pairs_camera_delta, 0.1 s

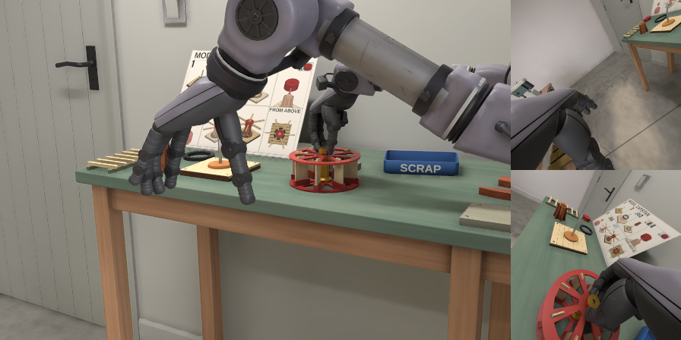R 148 -49 1315, 3 97 24, -43 -21 88, 18, tips 15 30 124, 22 64 125, 5 62 125, -12 42 56, -28 40 51. L -60 20 722, 3 97 25, 85 11 -52, 96, tips 15 12 123, 26 -106 124, 5 -106 125, -16 -106 122, -40 -102 103. Base. Camera 1190, -3 -97 -25

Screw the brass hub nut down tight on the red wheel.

R: position x=+1 y=+1 z=+0 rotation rx=+1.1 ry=+26.2 rz=+6.4 grip=-15 thumb thumb_x=+1 thumb_y=+10 thumb_z=-3 index index_x=+0 index_y=-6 index_z=-1 middle middle_x=+0 middle_y=-6 middle_z=-2 ring ring_x=+0 ring_y=-1 ring_z=+1 little little_x=+0 little_y=+0 little_z=+0 | L: position x=+0 y=+0 z=+0 rotation rx=+0.1 ry=+0.0 rz=+0.0 thumb thumb_x=+0 thumb_y=+0 thumb_z=+0 index index_x=+0 index_y=+0 index_z=+0
